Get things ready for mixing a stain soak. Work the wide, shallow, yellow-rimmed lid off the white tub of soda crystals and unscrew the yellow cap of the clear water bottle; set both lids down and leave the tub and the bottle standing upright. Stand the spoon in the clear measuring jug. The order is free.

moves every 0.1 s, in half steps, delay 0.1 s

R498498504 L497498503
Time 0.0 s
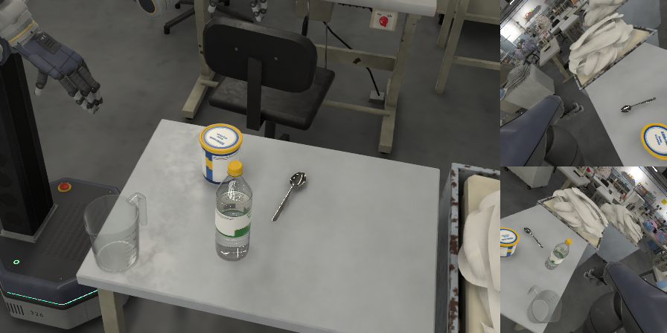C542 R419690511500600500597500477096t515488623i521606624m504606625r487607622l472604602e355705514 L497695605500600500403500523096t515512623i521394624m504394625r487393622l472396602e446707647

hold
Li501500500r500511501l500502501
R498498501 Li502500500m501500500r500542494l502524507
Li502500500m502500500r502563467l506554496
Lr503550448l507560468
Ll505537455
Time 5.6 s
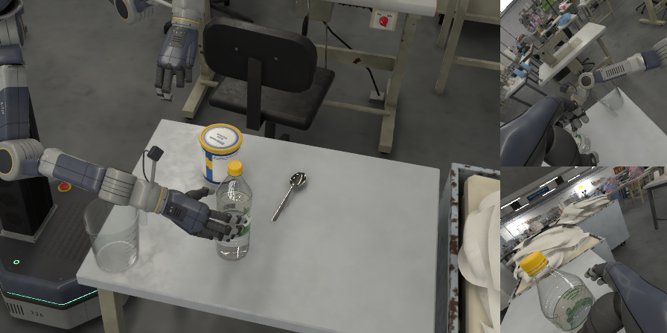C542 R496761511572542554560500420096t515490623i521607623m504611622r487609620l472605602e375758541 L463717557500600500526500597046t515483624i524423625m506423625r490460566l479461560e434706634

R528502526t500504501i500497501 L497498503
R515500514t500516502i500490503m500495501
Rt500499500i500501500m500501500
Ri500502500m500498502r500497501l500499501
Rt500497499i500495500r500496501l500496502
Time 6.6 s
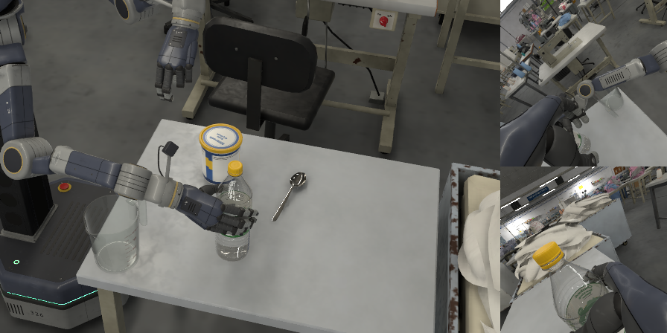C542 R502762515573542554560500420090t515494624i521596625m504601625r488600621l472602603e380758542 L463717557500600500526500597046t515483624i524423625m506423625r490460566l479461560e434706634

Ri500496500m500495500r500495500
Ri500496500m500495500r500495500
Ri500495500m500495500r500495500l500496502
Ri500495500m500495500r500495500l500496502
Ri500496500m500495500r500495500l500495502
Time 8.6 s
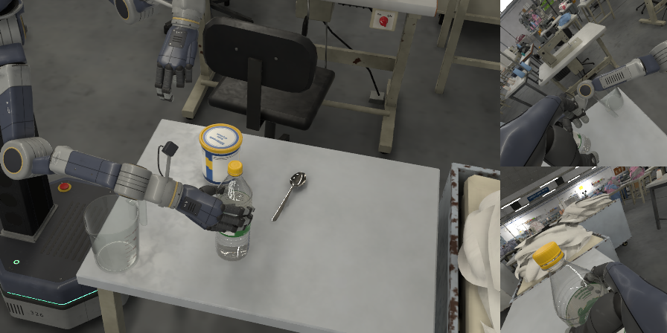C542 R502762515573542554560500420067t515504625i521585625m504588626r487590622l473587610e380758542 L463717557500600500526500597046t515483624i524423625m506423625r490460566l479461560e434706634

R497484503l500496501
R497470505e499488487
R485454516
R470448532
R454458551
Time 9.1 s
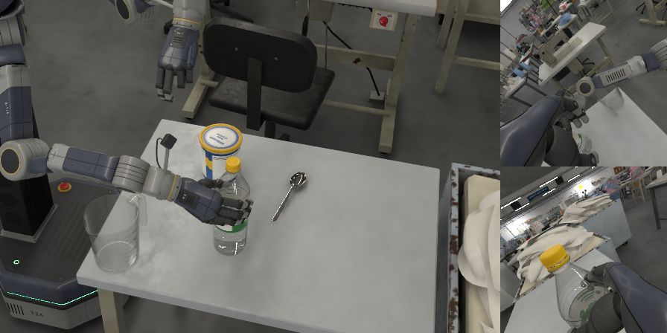C542 R500757517573542554560500420067t512504625i521584625m504586626r487589622l472587610e378757541 L464717557500600500526500597046t515483624i524423625m506423625r490460566l479461560e434706634

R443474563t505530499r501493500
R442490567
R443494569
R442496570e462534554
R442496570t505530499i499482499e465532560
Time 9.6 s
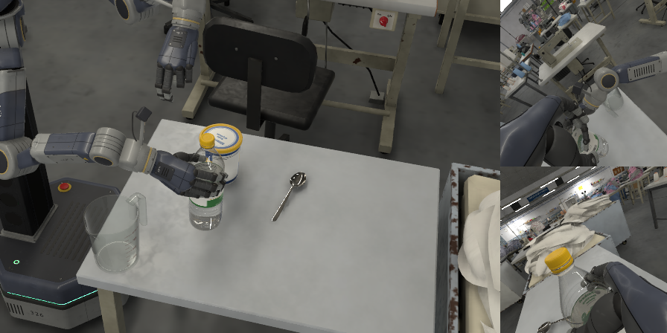C542 R485753534573542554559500420066t513504625i521584625m504586626r487589622l472586610e368767552 L463717557500600500526500597046t515483624i524423625m506423625r490460566l479461560e434706634

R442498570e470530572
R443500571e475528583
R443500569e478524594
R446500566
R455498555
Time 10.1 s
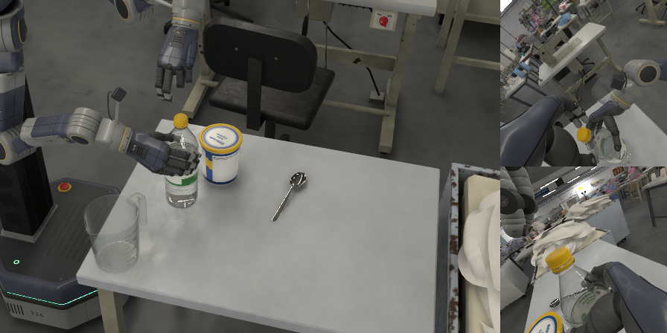C542 R470754552573542554559500419066t513504625i520585625m504585626r487588622l472586610e359776576 L463717557500600500526500597046t515483624i524423625m506423625r490460566l479461560e434706634

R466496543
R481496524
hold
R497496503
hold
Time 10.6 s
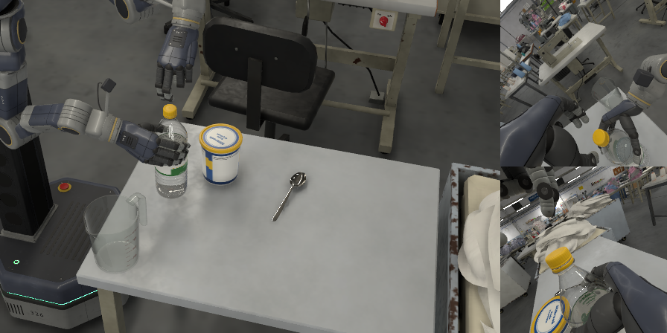C542 R464755559573542554560500420066t514503625i520585625m504585626r487588622l472586610e358777592 L463717557500600500526500597046t515483624i524423625m506423625r490460566l479461560e434706634

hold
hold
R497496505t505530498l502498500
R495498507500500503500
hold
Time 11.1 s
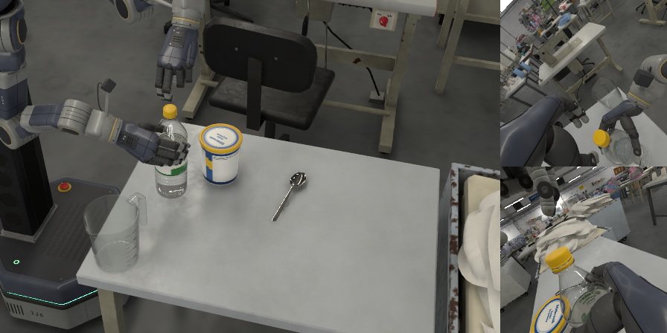C542 R464755559573542554560500420066t514504625i520585625m504585626r487588622l473585610e358777593 L463717557500600500526500597046t515483624i524423625m506423625r490460566l479461560e434706634

hold
hold
R499498498496500498500 L496518501
R500502494490500495500 L495538497
R499506493489500496500 L496544495
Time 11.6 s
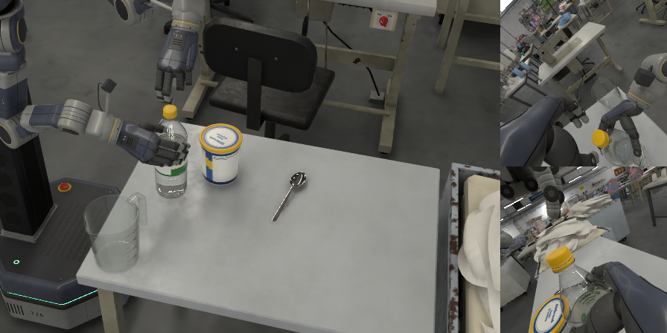C542 R464755559573543553560498420066t515504625i520585625m504585626r487588622l473585610e358777593 L463720557500600500526500597046t515483624i524423625m506423625r490460566l479461560e434707634

R500506494489500496500 L496542495
R499506498 L494542500
R497506500496500498500t503529499r501494500l500498500 L497538503
L497530503
L497522503
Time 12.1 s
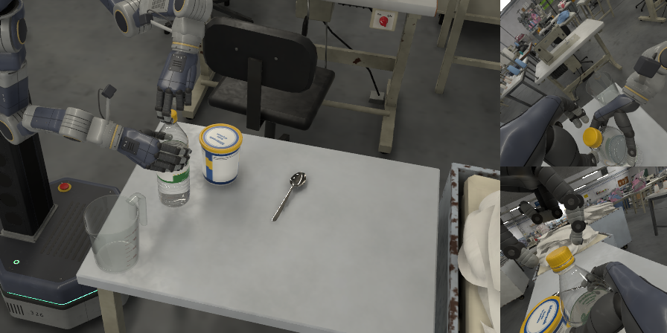C542 R465759557574544551560491420066t515504625i520584625m504585626r487588622l473585610e358776597 L463732555500600500526500597046t515483624i524423625m506423625r490460566l479461560e433716634

Ri501481499l500497500 L495512504
hold
L498498504
Rl500496501
hold
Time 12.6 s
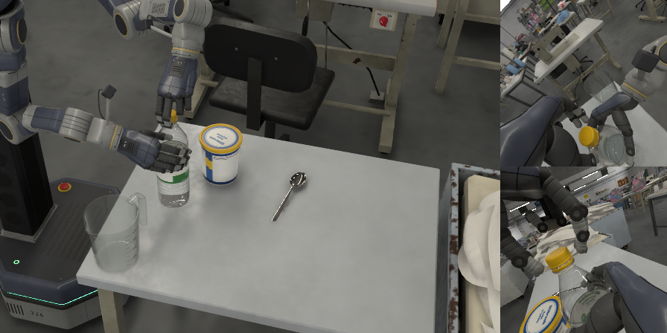C542 R465759557574544551560491420066t515503625i520584625m504585626r487588622l473584609e358776597 L463734555500600500526500597046t515483624i524423625m506423625r490460566l479461560e433718635

hold
R497496500 L497496505
L495496507
Rt502530498l500497500
hold
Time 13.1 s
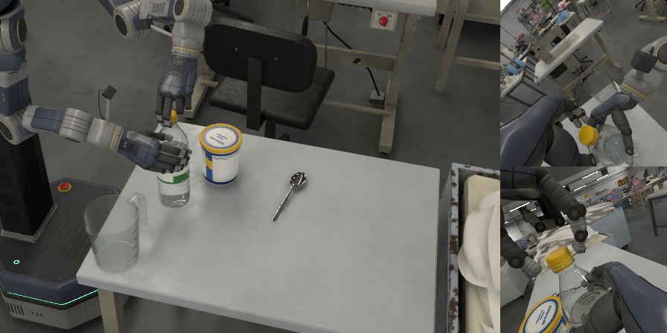C542 R465759557574544551560491420066t515503625i520584625m504585626r487587622l472584610e358776597 L463734556500600500526500597046t515483624i524423625m506423625r490460566l479461560e433718635

R497494503
hold
Rt502530499l501496501 L497496503
L497496500
L496498498
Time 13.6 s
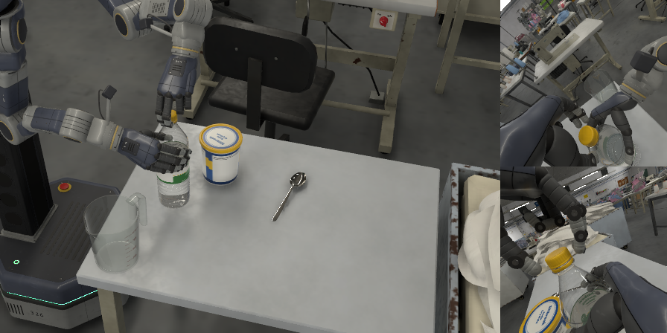C542 R465759557574544551560491420066t514503624i520584625m504584626r487587622l473584609e358776597 L463734556500600500526500597046t515483624i524423625m506423625r490460566l479461560e433718635

Rl500497500
hold
Lt500497500i500502500m500502500
Lt500494500i500504500m500504500
Rl500495501 Li500504500m500504500
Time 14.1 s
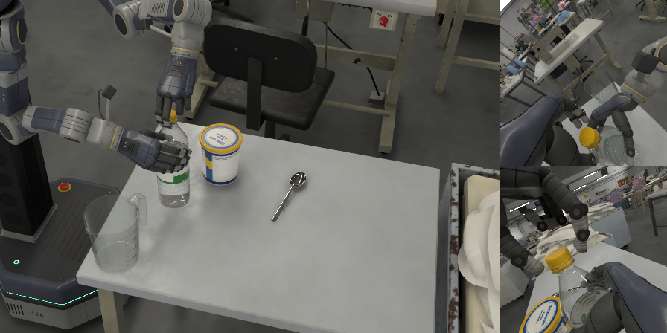C542 R465759557574544551560491420066t514503624i520584625m504584626r487587622l473584609e358776597 L462734555500600500526500597043t515482624i524424625m506424625r490460566l479461560e433718634

Lt500496500i500504500m500504500
Lt500497500i500504500m500504500
Lt500497500i500504500m500504500
Rl500497500 Lt500497500i500504500m500504500
Lt500496500i500504500m501504500
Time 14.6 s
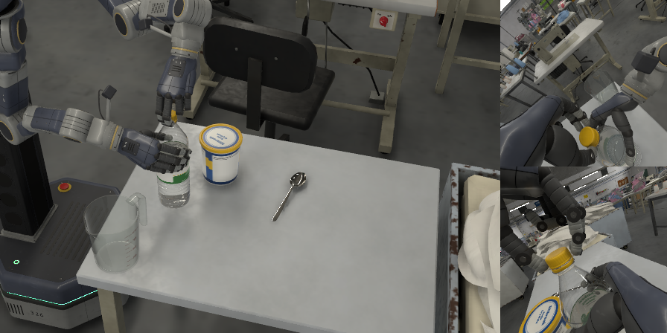C542 R465759557574544551560491420066t514503624i520584625m504584626r487587622l472584610e358776597 L462734555500600500526500597031t515476624i524431625m506430625r490460566l479461560e433718634

Lt500501500i500504500m501504500
Rl501495501 Li500504500m500504500
Li500499500m500504500
Lm500504500
Ri501483498l500496500 Lm500502500
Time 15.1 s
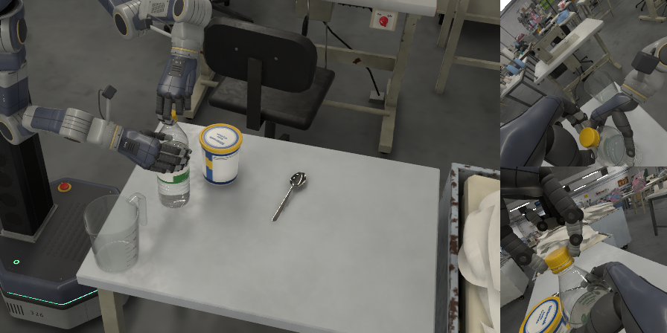C542 R465759557574544551560491420066t514503624i520583625m504584626r487587622l473584609e358776597 L462734555500600500526500597028t515477624i524433625m506436625r490460566l479461560e433718634

Lt500490498i499506499m500503498r500500499l500500499
L498498504t501483496i499510498m499506497r500500497l500500497
hold
Lt502482496i499509498m499508497r500500497l501500497
Lt502479494i499511497m500509496r500500497
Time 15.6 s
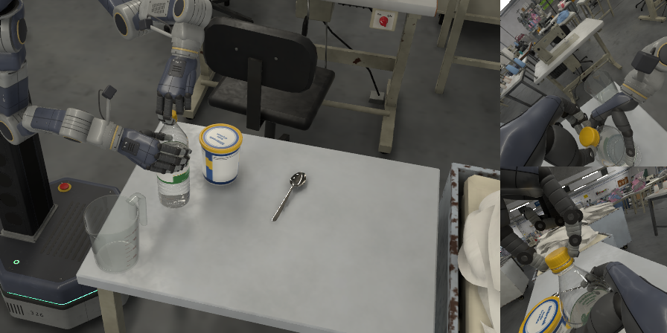C542 R465759557574544551560491420066t514503624i521583625m504584626r487587622l473584609e358776597 L462734555500600500526500597024t515475624i524434625m506437625r490460563l479461557e433718634

Lt502478493i498512496m500510496r500500497l501499498
Lt502477493i498514496m500511496r500500497l500500498
Lr500500497l500500498
L497498503500496500500l500500498
L497498503500490500500
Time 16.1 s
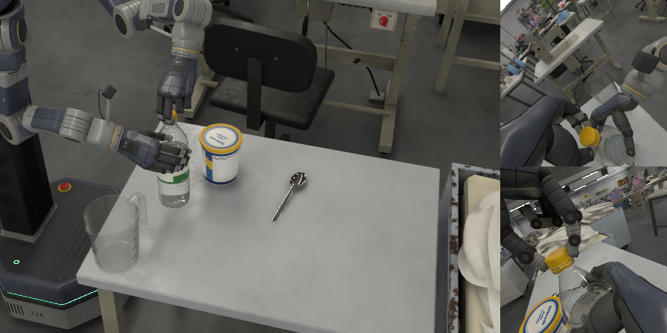C542 R465759557574544551560491420066t514503624i521583625m504584626r487587622l473584609e358776597 L463734555500600500526500597022t515474624i524435625m506438625r491460559l479460553e433718634

L497498505500486500500r499499498l500499499
L497498505499486498500
L497498503499486498500
L497498503500486500500t506475492r500499499l500499499
L498498504500486500500t507471490i497515495m499513494
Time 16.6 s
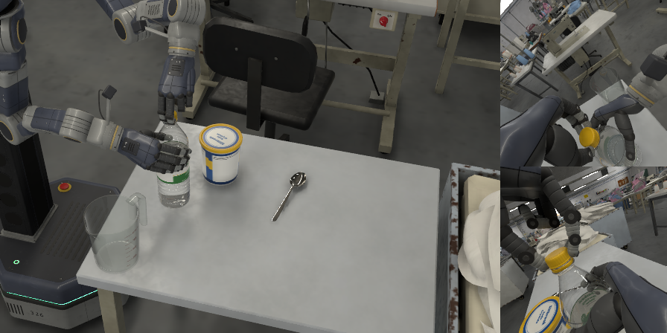C542 R465759557574544551560491420066t514503624i521583625m504584626r487587622l473584609e358776597 L462734555500600500513500599022t512474624i524436625m506438625r490459557l479459552e432722635

L498498504500486500500t508468488i497516494m499514493r500498499
L498498504500486500500t509467487i497517494m499515493
L498498504500486500500
L498496504502486499500t511467487
L498498504502486499500
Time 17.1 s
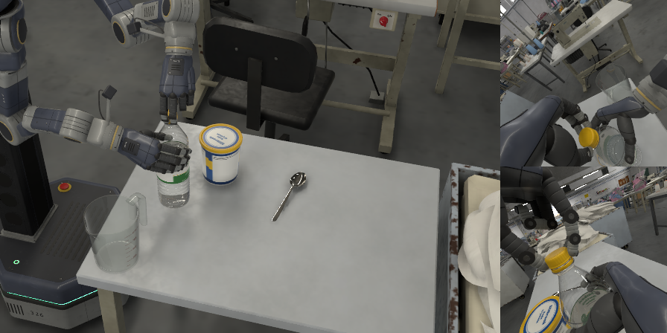C542 R465759557574544551560491421066t514503624i521583625m504584626r487587622l473584609e358776596 L462734555499600500501500600021t510473624i524436625m505438625r490457556l478459551e431725635

L498498504500486500500
L498498504500484500500t514467487i497517494
L498498504500484500500
L497498503499484498500
L497498503499486498500
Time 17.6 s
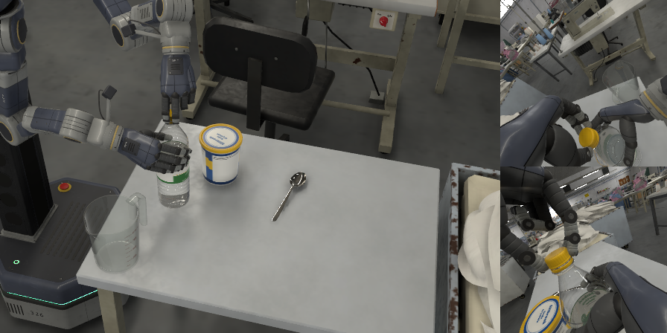C542 R465759557574544551561491421066t514503624i521583625m504584626r487587622l473584609e358776596 L463734555500600500488500599021t509473624i525436625m505438625r490457556l478459551e430727635

R496494501497504500500 L495498504500484500500t516467487i496518493
L497498505502460499500
L497498505502430499500
Rt504530499i500484499m500490497l500495501 L495498504500416500500
L493498504500414500500t508467487i496521492m501511495
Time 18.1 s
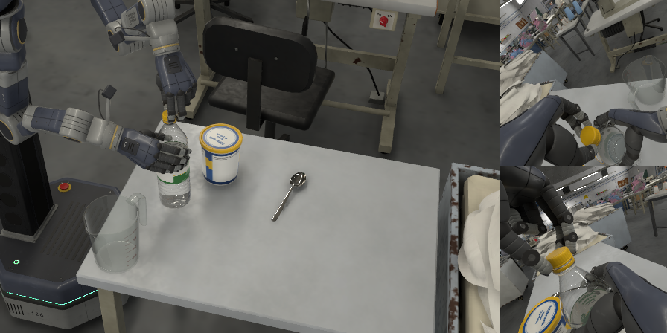C542 R465758557574544550559490420066t514503624i521583625m504584626r487587622l472584609e358776597 L463734556500600500450500586020t520474624i524434626m505441624r490457556l478459551e427730635

R498496504 L493498504500412500500t502467487m501508496
L494498502501412502500
L493498501502414499500t499468487
L493498501502416499500
L494498502500444500500t498468487
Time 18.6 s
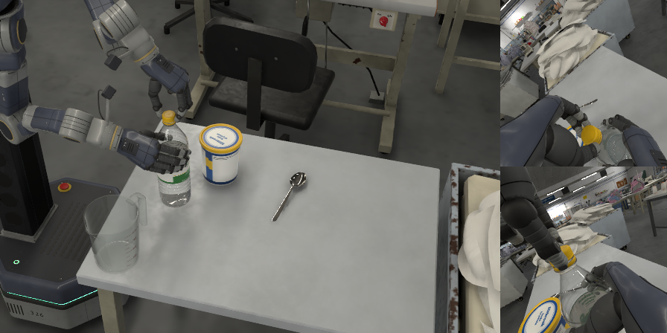C542 R465759556575544550559491420066t516503625i520583625m504584625r487587622l472583609e358776597 L462734556500600500402500521020t522473624i523434626m506442624r490457556l478459551e420725628

L495498504500478500500
Rt500530499i501483499r501494499l501496500
hold
Lt499472490i498518494m499508497
Lt499488497i499508498m500503499
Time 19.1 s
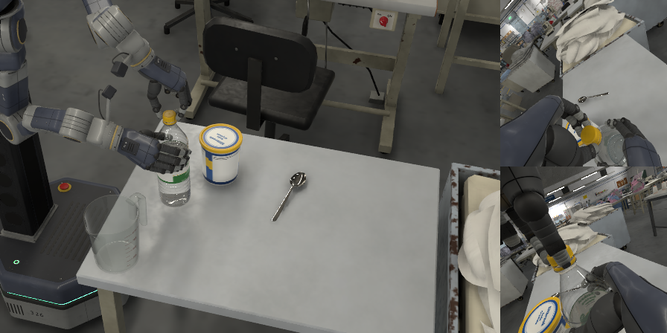C542 R465759557575544550559491420066t516503625i520583625m503584625r487586621l472583609e358776597 L462733556500600500400500503021t520473624i523434626m506441624r490457556l478459551e417719625

Lt500501500i500499500m501500500
Rt499530499l502497501 Lt501502500i500498500m501498500
Lt500503500i500497500m500497500
Rl502495501 Lt500503500i499497500m500496500
Rl501497500 Lt498506500i500494500m500489500r500500503l500500502
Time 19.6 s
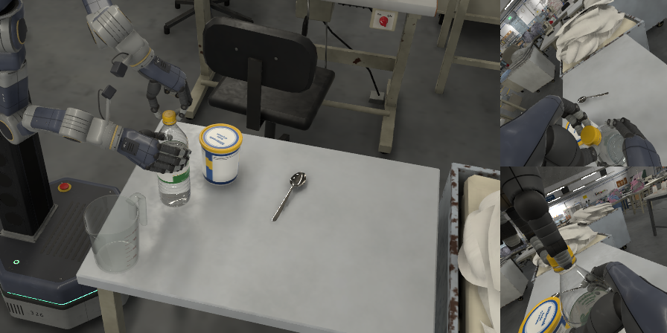C542 R465759557575544550559491420066t515503625i520583625m503584625r487586621l473583610e358776597 L461733556500600500400500504027t520477624i524431626m506438624r490457556l478459551e417719625

Lt497504500i500496500m500487500r500501504l500501503
Lt496502500m500489501r500502507l501502506
Lt497499500m500497501
Rl501495501 L498498504500502500500m500502501r500499503l500500503
L500498503500532500500m500503500r500500502l500500502
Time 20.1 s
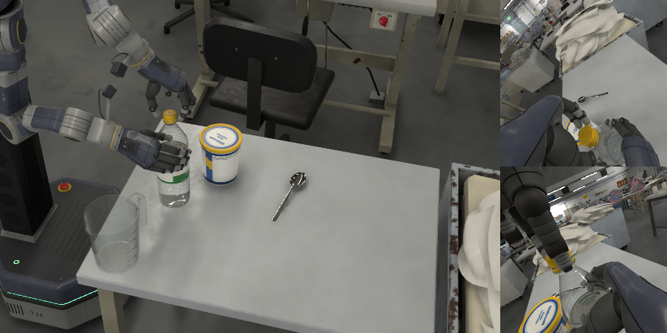C542 R465759557575544550559491420066t514502624i520583625m503584625r487587621l473583609e358776597 L461733556500600500400500504040t516480624i523426626m506425625r490459563l479461557e417719625

L500498503500570500500r500500502
L501500504500588500500i500501500r500501502
L501498504500592500500l500500501
L500498503500594500500
R496494501500498500500 L498498501497594500500
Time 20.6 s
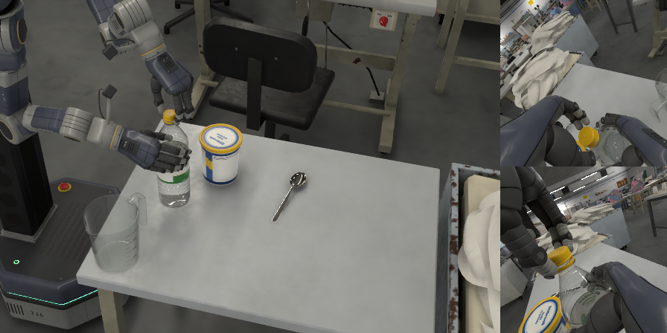C542 R465759557575544550559490420066t514502624i520583625m503584625r487587621l473583610e358776597 L462733556500600501427499568038t515480624i523427626m506427625r490459566l478461559e422729631

L498498501498594501500
L500498500500594500500
L500498500498592501500
L498496501498590501500
L495496504498562501500
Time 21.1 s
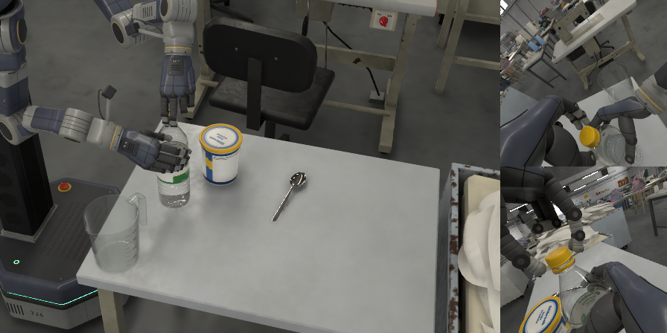C542 R465759557574544551560491420066t514502624i520583625m503584625r487587621l473583610e358776597 L463734555500600501507499600037t515480624i523427626m506427625r490459566l478460559e430725635

hold
hold
L497498503500500500500t500498500i500504500m500503500
Lt500495500i500506500m500505500
Li500506500m500505500
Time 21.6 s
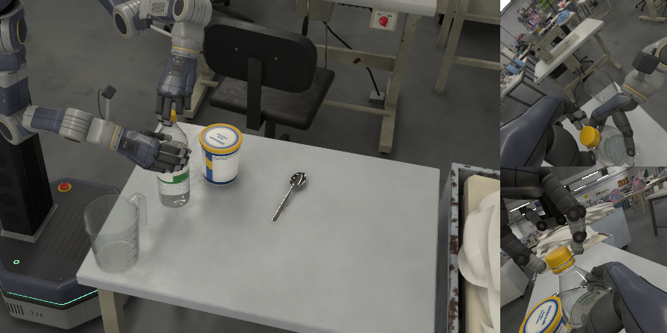C542 R465758557574544551560491420066t514502624i520583625m503584625r487587621l473583610e358776597 L462734555499600500526500597035t515479624i523429626m506428625r490459566l478460559e433718634

R497496503l501496501 L498498504499500498500t500495500i500507500m500505500
Lt499500500i500502500m500505500
Li500501499m500505500
Rl500497500 Lm500505500
Lm500505500
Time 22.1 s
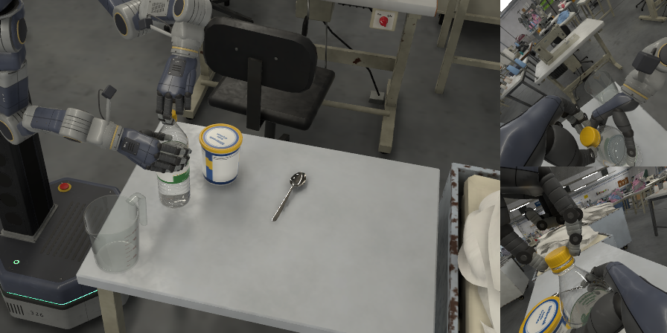C542 R465759557574544551560491420066t514502624i520583625m504584625r487587621l473584610e358776597 L462733555500600500526500597027t515477625i524433626m506436626r490459566l478460559e433718634

Lt500493499i500505499m500502499
Rl501496501 Lt501485496i499508498m500505497r500500497l501500498
L495498504500498500500t502478494i499511497m500508496
L497498505500468500500t501483496i499509498m500507497r500500497l501500497
L497498505500430500500t501485496r500500497
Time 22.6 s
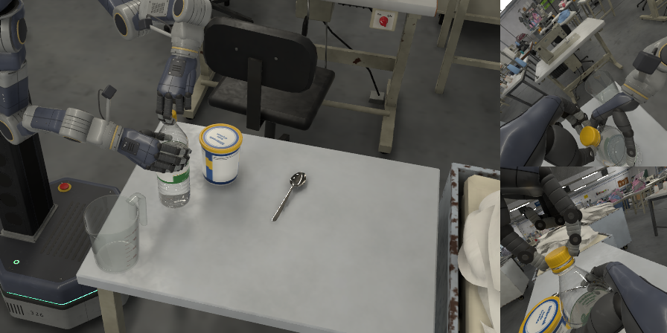C542 R465759557574544551560491420066t514502624i520583625m504584625r487587621l473584610e358776597 L463734555500600500522500598023t515474624i524434625m507438625r490459563l479460557e433718634

L497498505500412500500t503484496l500500498
L495498507500408500500t504481495i498510497m499509496r500500497l500500498
L495498504500406500500t505479494i498511497m499510496l500500498
L495498504500406500500t505478493i498512496r500499497l500499498
L495498504502406499500l500499498
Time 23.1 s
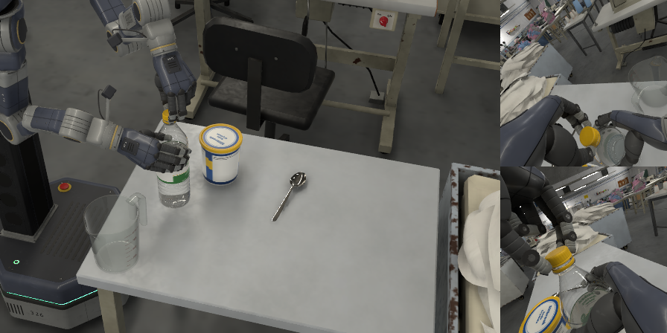C542 R465759557574544551560491420066t514502624i520583625m504584625r487587621l473584610e358776597 L462734556500600499441500581022t514474624i524435625m506438625r490460559l479460554e426731635

Rt502530499l500497500 L494498502503406500500r500499498l500499498
L494496502501406502500
L494496502500410500500t504481495i498510497m500508497
Rl500496501 L495496504502440499500t502492498i499504499m500503499
L495498504502476499500t500501500i500499500m500499500r500500501l500500501
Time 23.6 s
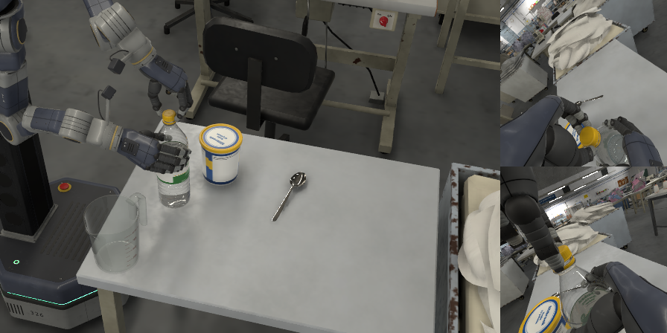C542 R465759557574544551560491420066t514502624i520583625m504584625r487587621l472584610e358776596 L462733556500600499400500509022t514474624i524435625m506438625r490459557l478459552e418722626

Lt500502500i500498500m500498500
Lt501503500i500497500m500498500
Lt501503500i500496500m500497500
Lt501505500i500495500m500491500r500500502l500500502
Lt501502500m500490499r500501504l500500503
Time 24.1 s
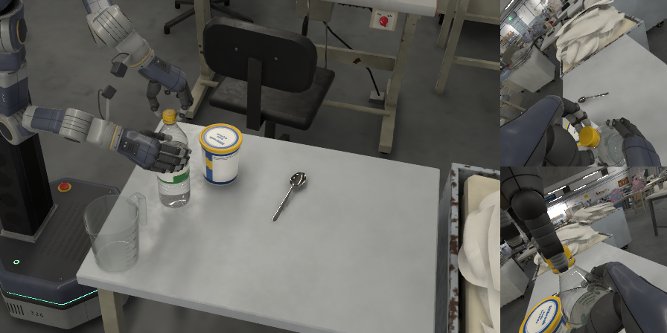C542 R465759557574544551560491420066t514502624i520583625m504584625r487587621l472584610e358776597 L462733556500600500400500504031t514478624i524430625m506434625r490459558l478459553e417719625

Lm500493500l501502505
Lm500498500r499500504
L498496504500502500500m500501500r499499503l501501503
L500498503500532500500r500500502l500500502
L500498503500570500500m500501500r500500502
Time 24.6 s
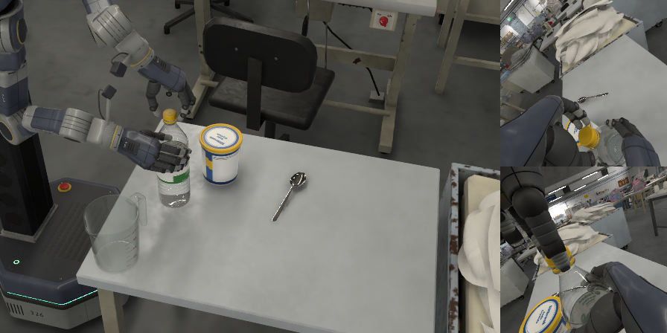C542 R465759557574544551560491420066t514502624i520583625m504584625r487587621l472584610e358776597 L461733556500600500400500508038t515480624i524427625m506426625r490459564l479461559e417719625

L500500506500590500500
L501498504500592500500r500500501
L500498503498592501500
L498498501498594501500
L498498501500594500500
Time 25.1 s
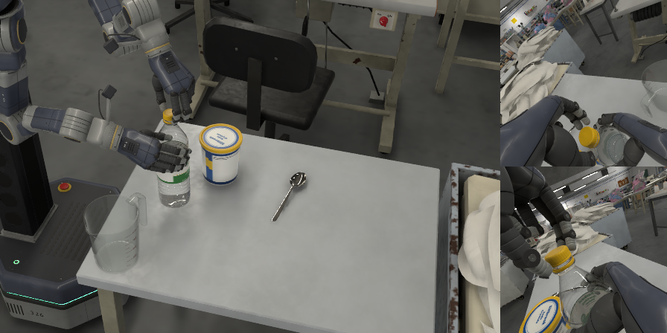C542 R465759557574544551560491420066t514502624i520583625m504584625r487587621l472584610e358776597 L462733556500600500440500580037t515480624i524427625m506427625r490459566l479461560e424730633

Rt503530499i500483499r500494500l501497500 L500496500500594500500
L500498500498594501500
L498498501498590501500
L495498504498560501500
L495496504498524501500
